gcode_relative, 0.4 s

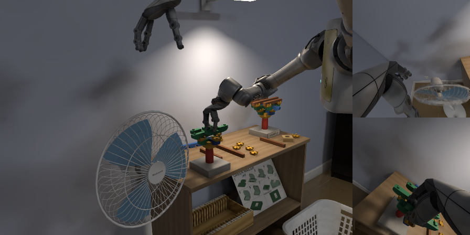R 563 -180 235, -2 -1 -100, 82 -58 -1, 13, tips 16 36 134, 26 64 135, 7 65 135, -11 47 60. L 600 271 629, 0 0 -100, -100 0 0, 104, tips 9 10 133, 25 -112 135, 6 -113 135, -11 -113 131. Base. Camera 272 1029 629, 35 -90 -26, -94 -35 -5

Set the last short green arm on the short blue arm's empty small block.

T1 G91 G1 X-0.9 Y-1.8 Z-1.0 A0.0 B0.0 C0.0 S0.0
T1 M100 (thumb) -1.0 0.0 0.0
